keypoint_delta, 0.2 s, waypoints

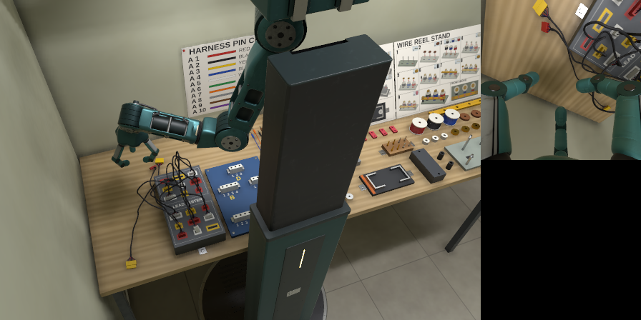R -312 985 878, -7 100 -3, 34 0 -94, 57, tips 0 -46 152, 29 17 140, -28 16 139. Base. Camera 1924, 1 75 67, 100 -2 0

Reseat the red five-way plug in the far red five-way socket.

R499508515505499487504500516t500512486i495497497m502498498
